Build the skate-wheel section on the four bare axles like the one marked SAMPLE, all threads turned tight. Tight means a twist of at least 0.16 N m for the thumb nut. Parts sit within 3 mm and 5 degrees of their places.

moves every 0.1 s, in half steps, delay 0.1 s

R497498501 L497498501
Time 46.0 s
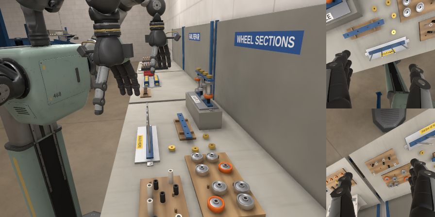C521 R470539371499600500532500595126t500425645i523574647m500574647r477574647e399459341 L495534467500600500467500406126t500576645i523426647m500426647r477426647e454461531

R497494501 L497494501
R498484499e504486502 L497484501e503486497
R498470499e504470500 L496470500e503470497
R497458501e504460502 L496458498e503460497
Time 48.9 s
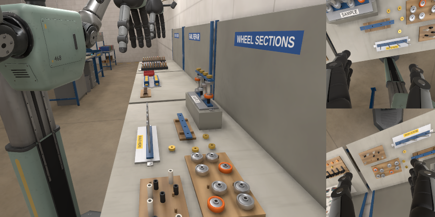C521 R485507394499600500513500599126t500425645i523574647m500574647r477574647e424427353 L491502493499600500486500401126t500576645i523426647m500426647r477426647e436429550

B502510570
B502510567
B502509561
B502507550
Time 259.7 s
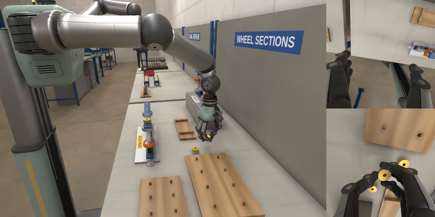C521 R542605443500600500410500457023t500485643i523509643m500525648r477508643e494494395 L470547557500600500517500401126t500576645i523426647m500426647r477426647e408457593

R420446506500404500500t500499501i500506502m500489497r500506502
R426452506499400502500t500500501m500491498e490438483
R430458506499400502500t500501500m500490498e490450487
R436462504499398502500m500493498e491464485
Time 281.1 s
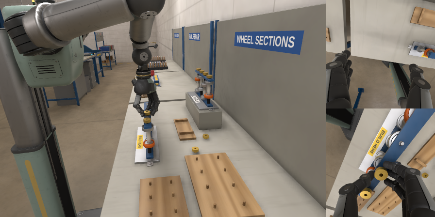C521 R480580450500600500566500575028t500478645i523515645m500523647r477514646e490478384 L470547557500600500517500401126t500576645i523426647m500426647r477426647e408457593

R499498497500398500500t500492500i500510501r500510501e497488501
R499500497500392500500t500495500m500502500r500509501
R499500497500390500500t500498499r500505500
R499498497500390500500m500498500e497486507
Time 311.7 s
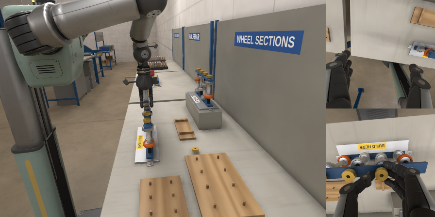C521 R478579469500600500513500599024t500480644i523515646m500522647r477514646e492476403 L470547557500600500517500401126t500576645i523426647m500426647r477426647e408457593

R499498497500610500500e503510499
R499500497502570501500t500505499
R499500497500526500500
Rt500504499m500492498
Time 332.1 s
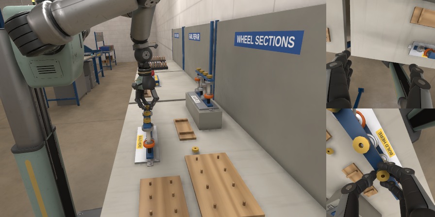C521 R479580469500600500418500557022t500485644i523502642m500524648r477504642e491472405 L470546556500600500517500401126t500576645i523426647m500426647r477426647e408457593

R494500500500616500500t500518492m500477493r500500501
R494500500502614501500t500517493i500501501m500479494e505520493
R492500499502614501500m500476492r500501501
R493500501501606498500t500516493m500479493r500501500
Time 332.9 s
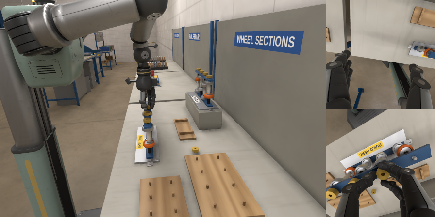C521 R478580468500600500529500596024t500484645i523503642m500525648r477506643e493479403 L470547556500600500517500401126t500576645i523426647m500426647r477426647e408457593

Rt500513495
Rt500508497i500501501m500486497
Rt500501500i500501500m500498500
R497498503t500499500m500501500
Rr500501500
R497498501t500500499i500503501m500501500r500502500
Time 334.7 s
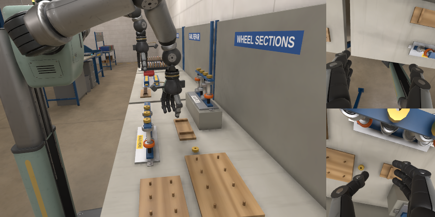C521 R512586452499600500445500584057t500464644i523535646m500538647r477535647e491475392 L470547557500600500517500401126t500576645i523426647m500426647r477426647e408457593

R564566449501424498500m500497500e509544493
R558568448500434500500e511562485
R548564451500448500500e509566484
R540558456501460498500e506556492
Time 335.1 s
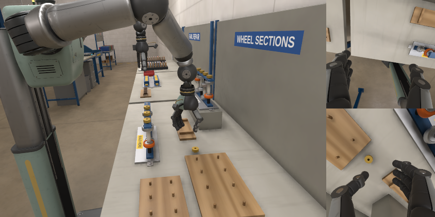C521 R525601442499600500412499548054t500464644i523535646m500535647r477535647e493486389 L470547557500600500517500401126t500576645i523426647m500426647r477426647e408457593

R530548465501474498500e503546493
R520536472501484498500e501540492
R508518486e500526494
hold
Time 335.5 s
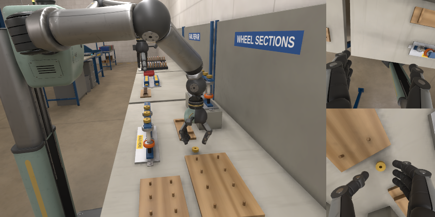C521 R531609436500600501406500535054t500464644i523535646m500535647r477535647e493494387 L470547557500600500517500401126t500576645i523426647m500426647r477426647e408457593

R496498498498500499500
R498496499
hold
R498508499t500502500i500497500m500497500r500497500
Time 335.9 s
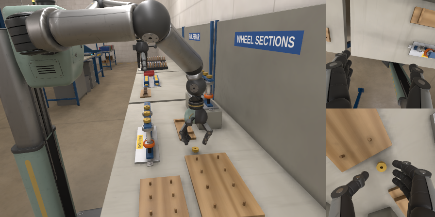C521 R531609436500600500406500535054t500464644i523535646m500535647r477535647e493494387 L470547557500600500517500401126t500576645i523426647m500426647r477426647e408457593

R497528501t500506500i500494500m500494500r500494500
R497542501t500509500i500491500m500491500r500490500
R497538501t500511500i500489500m500489500r500489500
R498528499t500511500i500488500m500488500r500488500
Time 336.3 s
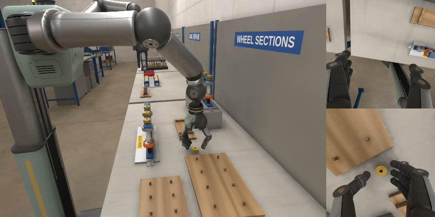C521 R530616437500600500406500535039t500471645i523527646m500527647r477526647e494499389 L470547557500600500517500401126t500576645i523426647m500426647r477426647e408457593

R496516498t500502500i500499500m500499500r500499500
R497506497t500511497i500494498m500494498r500494498
R499500497t500523491i500488496m500488496r500488496
Rt500532485i500482494m500481494r500481494
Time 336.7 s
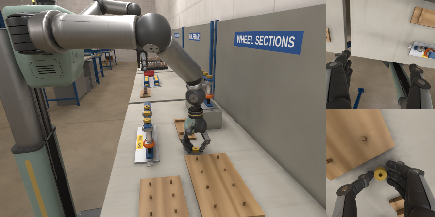C521 R530619437500600500406500535024t500480643i523518645m500522646r477518645e494500390 L470547557500600500517500401126t500576645i523426647m500426647r477426647e408457593

Rt500527487m500481494r500485495
R498496499t500521490i500491497m500474491
R498494499t500513495i500497500m500475493r500497500
R498486499t500508498i500501502m500476493r500502502
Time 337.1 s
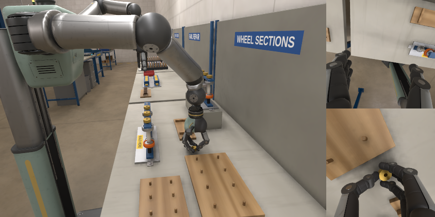C521 R530618437500600500406500535021t500490640i523504641m500528648r477504641e494500390 L470547557500600500517500401126t500576645i523426647m500426647r477426647e408457593

R498472499t500502500i500505503m500479494r500505503
R490458504500492500500t500499501i500507503m500482495r500507503
R472440521500470500500t500498501i500508503m500485496r500507503
R456430538500446500500t500498501i500507502m500488497r500506502
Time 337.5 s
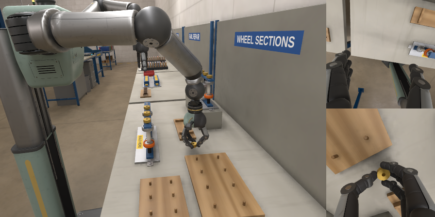C521 R528610439500600500403500525024t500483644i523511644m500524648r477510644e493494388 L470547556500600500517500401126t500576645i523426647m500426647r477426647e408457593

R448436548500424500500t500499501i500505502r500505502e499442523
R445446549500410500500i500504501m500492498r500504501e498442532
R449454544500404500500t500501500m500494499e496448535
R455462540499404502500e496458531
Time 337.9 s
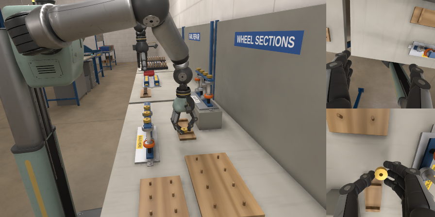C521 R517598449501600500407501462025t500479645i523516646m500521647r477515646e493481393 L470547557500600500517500401126t500576645i523426647m500426647r477426647e408457593

R458466535499402502500t500501499r500502500e497476523
R460468533500402500500i500501500m500496498
R463470532500402500500
R463470532500402500500t500504498m500495498r500499500
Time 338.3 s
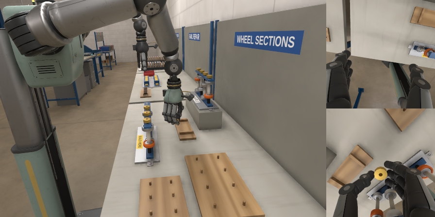C521 R509591457500600500458500409025t500478645i523517646m500521647r477516646e491474399 L470547557500600500517500401126t500576645i523426647m500426647r477426647e408457593

R462472530500404500500t500508498i500498500m500493499r500497500e493474527
R464472531500404500500t500512496i500495499m500491498r500495499e495482524
R464472531500404500500t500515495i500494498m500489497r500494498
R461472532500404500500t500510497i500496499m500490497r500497499
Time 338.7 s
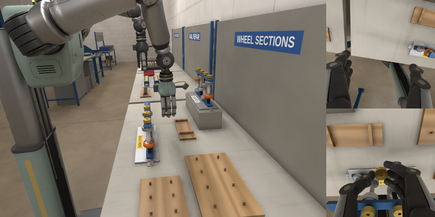C521 R501585464500600500529500404023t500481644i523513645m500522648r477512645e490468404 L470547557500600500517500401126t500576645i523426647m500426647r477426647e408457593

R458470535500402500500t500506498i500499500r500499500
R456470538500402500500t500502499i500502501m500490497r500502501
R452468543500402500500t500501500i500503501m500491498r500503501
R447466545500406500500t500501500i500503501m500492498
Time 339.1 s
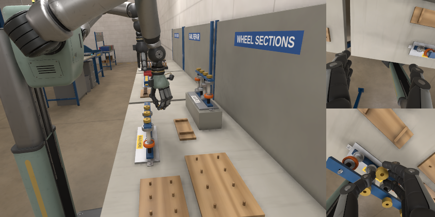C521 R491579473500600500586500449024t500481644i523513645m500522648r477512645e485460413 L470547557500600500517500401126t500576645i523426647m500426647r477426647e408457593

R443466550500408500500t500501500r500503501
R443472550500420500500t500501500i500502501m500494498e468466558
R447480545500444500500e472476553
R461490532500468500500
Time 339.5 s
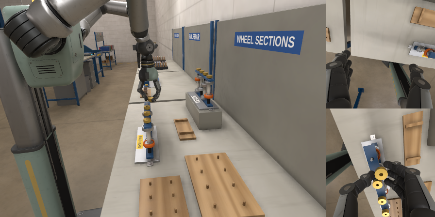C521 R480573484500600500600500504025t500479645i523516646m500521647r477515646e479452425 L470547557500600500517500401126t500576645i523426647m500426647r477426647e408457593

R481496514500486500500i500501500m500495499r500501500
R496498500t500502499
hold
Ri500501500
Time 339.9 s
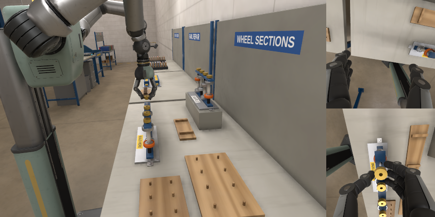C521 R477573486500600500599500511025t500478645i523516646m500521647r477516646e478452427 L470547557500600500517500401126t500576645i523426647m500426647r477426647e408457593

hold
Rt500503499
R496510505502500501500t500504499i500499500m500494499r500499500
R496524509501500503500t500505499
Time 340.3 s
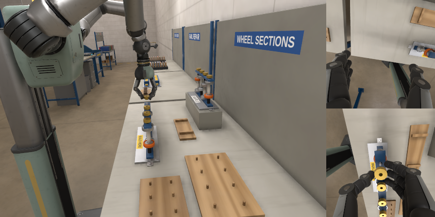C521 R477573487500600501599500511025t500478645i523517646m500521648r477516646e478453427 L470547557500600500517500401126t500576645i523426647m500426647r477426647e408457593

R497524507m500494498
R499516502t500504499
R498510499t500503499m500495498
R497506497t500502499r500501500
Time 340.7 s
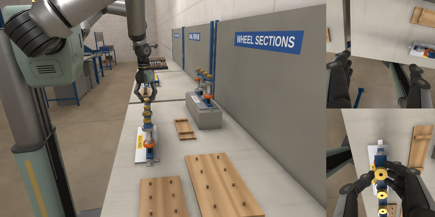C521 R477578488499600500599501511024t500479645i523516646m500521647r477515646e479456430 L470547557500600500517500401126t500576645i523426647m500426647r477426647e408457593

R497504497502504501500i500501500
R497500497502512501500
R499500497500536500500
R499500497500562500500t500504499i500499500m500494499r500499500
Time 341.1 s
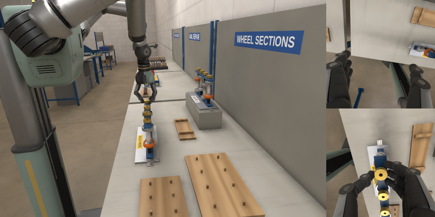C521 R477579488499600501600501498025t500478645i523517646m500521647r477516646e481458429 L470547557500600500517500401126t500576645i523426647m500426647r477426647e408457593

R498500499500588500500t500506498
R497500497502606501500t500507498i500498499m500493498r500498499
R499500497502612501500t500506498m500494498
R499500497500614500500t500505499r500499500
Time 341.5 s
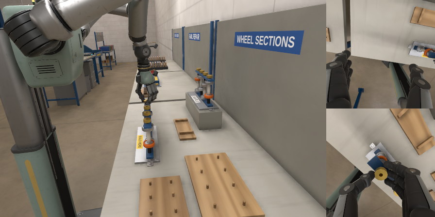C521 R477579488499600502572502431024t500479645i523515646m500520647r477514646e485464425 L470547557500600500517500401126t500576645i523426647m500426647r477426647e408457593

R499498497500616500500e512528496
R499500497501616498500
R499500497503616499500
R499500497502616501500t500504499i500501501
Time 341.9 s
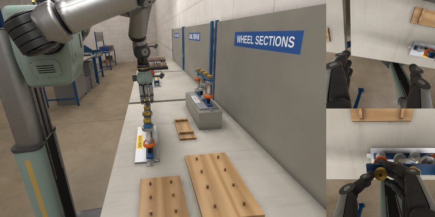C521 R477579489501600502493502400024t500479645i523515645m500521647r477514646e488470423 L470547557500600500517500401126t500576645i523426647m500426647r477426647e408457593

R499500497502614501500t500503499m500495499r500501500
R499500497500616500500e506524500
R499498497500616500500t500502499i500501500
R499498497500616500500r500501500e503512503
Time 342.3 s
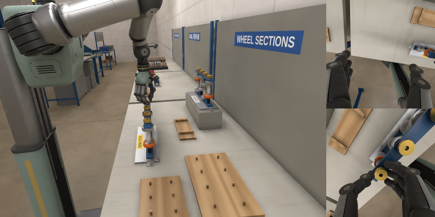C521 R477579489502600500420501440025t500479645i523516646m500521647r477515646e489476423 L470547557500600500517500401126t500576645i523426647m500426647r477426647e408457593

R499500497502618501500m500496499e500504504
R499500497502616501500t500503499m500495499e498498504
R499500497502616501500t500505499i500499500m500494499r500499500e498498504
R499498497500616500500t500507498i500498499m500493498
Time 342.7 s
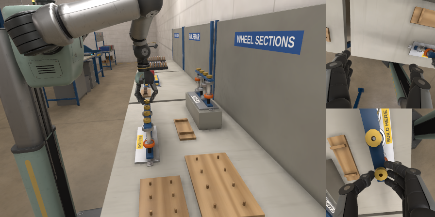C521 R477579488501600499403501524025t500479645i523516646m500521647r477515646e489476423 L470547557500600500517500401126t500576645i523426647m500426647r477426647e408457593

R499500497500616500500e498498504
R499500497501614498500t500505499i500499500
R497498497501614498500t500504499m500494499e500500500
R497500497502614501500t500503499i500501501m500494499e501502498
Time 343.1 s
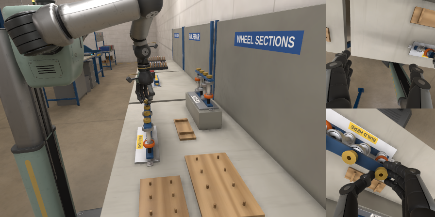C521 R477579488500600499455501589024t500479645i523515646m500521647r477514646e489476423 L470547557500600500517500401126t500576645i523426647m500426647r477426647e408457593

R499500497502616501500t500503499r500501500e501500498
R499500497502616501500t500502499i500501500m500495499e501502498
R499500497500614500500i500501500
R497500497500614500500
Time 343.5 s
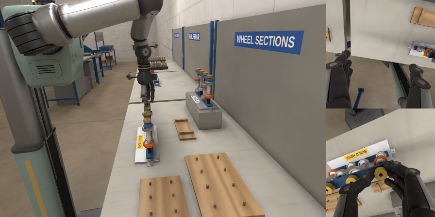C521 R477579488499600499540501592025t500479645i523516646m500521647r477515646e490477422 L470547557500600500517500401126t500576645i523426647m500426647r477426647e408457593

R497500497500576500500e507520494
R500500496500530500500t500504499m500494499
Rt500505499i500499500r500499500
R497498497
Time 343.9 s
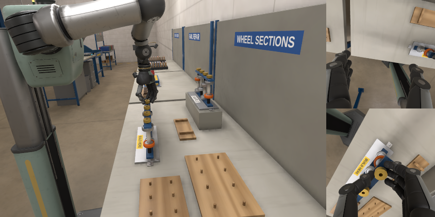C521 R477579488498600500569502573024t500479645i523516646m500521647r477515646e491480421 L470547557500600500517500401126t500576645i523426647m500426647r477426647e408457593

hold
R499500497501498498500t500501499m500497499
R497500497502498496500t500499500i500501500m500499500r500501500
R497500497502496496500t500499500i500502500m500501500r500502500
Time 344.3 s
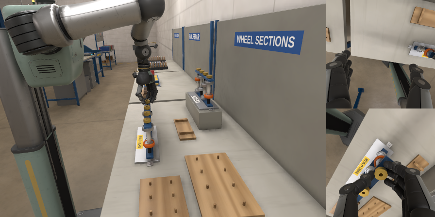C521 R477579488500600500568500573025t500479645i523515646m500521648r477514646e491480421 L470547557500600500517500401126t500576645i523426647m500426647r477426647e408457593

R497500497500494500500t500499500
R497500497500472500500t500498500i500502500m500501500r500502500
R499498497500440500500t500497500i500503500m500502499r500503500
R499498497500412500500t500494500i500508500m500506499r500508500e493478508
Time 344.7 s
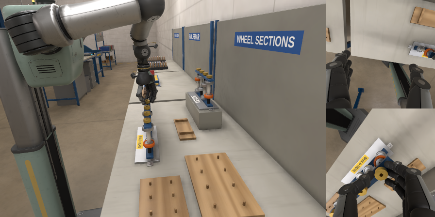C521 R477579488500600500549500587029t500477645i523518646m500523648r477517646e490479421 L470547557500600500517500401126t500576645i523426647m500426647r477426647e408457593

R499498497500394500500i500508500m500504499r500509500
R499498497500384500500t500497500e489470511
R499498497498382499500m500500499
R499498497498384499500m500499500
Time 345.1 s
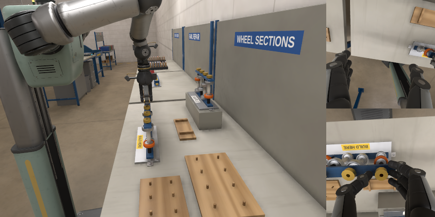C521 R477579488500600500468500595037t500473645i523525646m500527647r477525646e488472423 L470547557500600500517500401126t500576645i523426647m500426647r477426647e408457593

R498498499500384500500e487470512
R500498500500382500500
R499498497500384500500
R499498497500384500500e483470515
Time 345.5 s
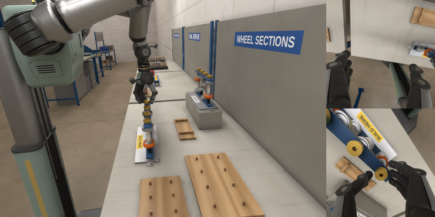C521 R477579488500600500406500535036t500473645i523526646m500526647r477526646e485466426 L470547557500600500517500401126t500576645i523426647m500426647r477426647e408457593

R498498499500382500500
R498500499498384499500
R498500499498384499500e478472521
R498498499500384500500
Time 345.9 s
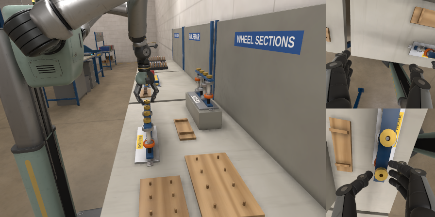C521 R477579488500600500413500450036t500473645i523526646m500526647r477526646e481459430 L470547557500600500517500401126t500576645i523426647m500426647r477426647e408457593

R498498499500382500500
R496498498500384500500e474472522
R496498498500384500500
R496498498500384500500e487488512
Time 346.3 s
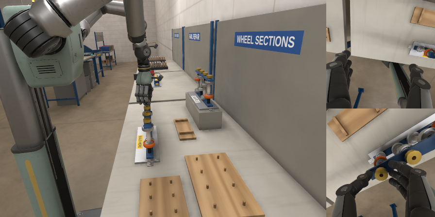C521 R477579489500600500484500401036t500473645i523526646m500526647r477526646e475452434 L470547557500600500517500401126t500576645i523426647m500426647r477426647e408457593

R497498497500384500500e495496507
R497500497500382500500e499500502
R497500497500382500500e499500502
R495498496500384500500e499500502
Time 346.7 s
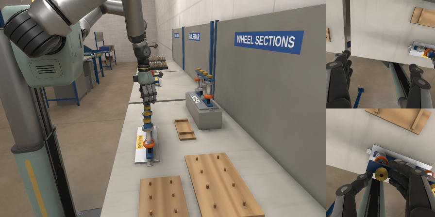C521 R477579489500600500567500425036t500473645i523526646m500526647r477526646e474452434 L470547557500600500517500401126t500576645i523426647m500426647r477426647e408457593

R497496497499384497500e502502501
R497498497499384497500
R497500497500388500500
R497500497500422500500
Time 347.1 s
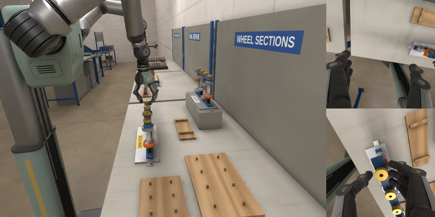C521 R477579488500600500600500503036t500473645i523526646m500526647r477526646e472450436 L470547557500600500517500401126t500576645i523426647m500426647r477426647e408457593

R499498497500468500500
hold
hold
R500498496500504500500t500501500m500498500e511510494
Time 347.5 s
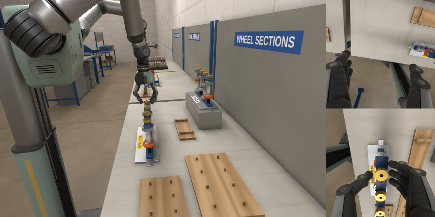C521 R477579488500600500599500517036t500473645i523526646m500526647r477526646e472449437 L470547557500600500517500401126t500576645i523426647m500426647r477426647e408457593

Rt500505500i500496501m500495500r500496501e517516490
R497500497500504500500m500494500
R499498497500508500500t500505500i500495500m500494500r500496500e512514492
R499498497500536500500t500505500i500494500m500495500r500494500
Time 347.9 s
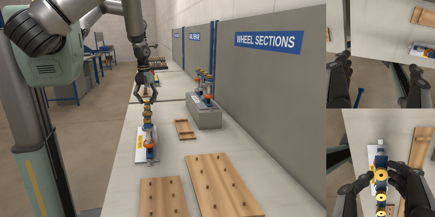C521 R477579488500600500599500513027t500477645i523522647m500522647r477522647e474451434 L470547557500600500517500401126t500576645i523426647m500426647r477426647e408457593

R497500497500566500500t500504499i500497499m500497499r500498499
R496500498502590501500t500515494i500492497m500492497r500492497
R498498499503606499500t500525488i500488495m500485494r500488495
R499498497500614500500
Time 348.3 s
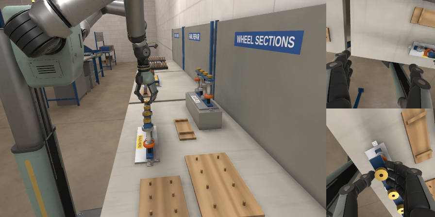C521 R476579489500600501587500451023t500481644i523514644m500522647r477515644e479457431 L470547557500600500517500401126t500576645i523426647m500426647r477426647e408457593

R502498496500616500500t500522490i500492498m500482494r500492498
R504498495500616500500t500518492i500497500m500481494r500497500e519526486
R503496493500618500500t500515494i500500501m500482495r500500501
R503496493501616498500t500512495i500502501m500486496r500502501
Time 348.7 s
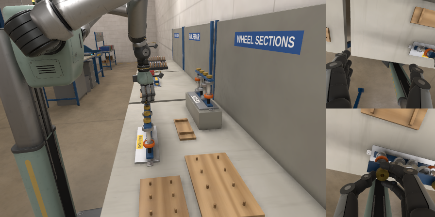C521 R477579489500600500519500402023t500483644i523507643m500523647r477508643e484463428 L470547557500600500517500401126t500576645i523426647m500426647r477426647e408457593

R501498492503616499500t500510497i500504502m500487497r500504502
R501498492502616501500t500508498i500505502m500489498r500505502
R500498494500616500500t500506498i500505502m500490498r500505502e513526490
R499498493500614500500t500505498i500504501m500492498r500504501
